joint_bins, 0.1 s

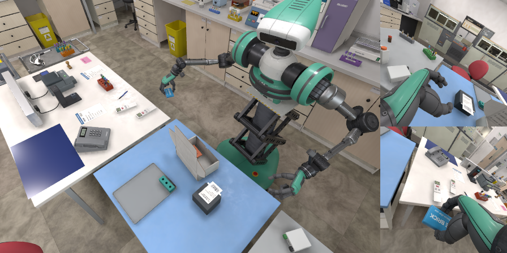R joints -13 42 32 107 46 -66 9, 421 -521 112, 3 5 -100, 95 -32 1, 47, tips 14 14 125, 24 76 125, 6 77 125, -10 43 56, -22 42 51. L joints -44 45 38 125 63 -18 67, 440 389 213, 63 -65 -43, -71 -70 0, 45, tips 15 -16 124, 24 -74 126, 7 -77 125, -10 -40 66, -22 -39 60. Torso joints 243. Base. Camera 949 535 1070, -36 -55 -75, -82 57 -2

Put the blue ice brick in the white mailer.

130 127 121 137 125 125 135 85 128 128 128 128 128 128 128 128 128 128 128 128 128 128 128 128 138 128 123 156 125 94 78 128 126 128 128 129 128 128 128 128 128 128 128 128 128 128 128 128 128 128
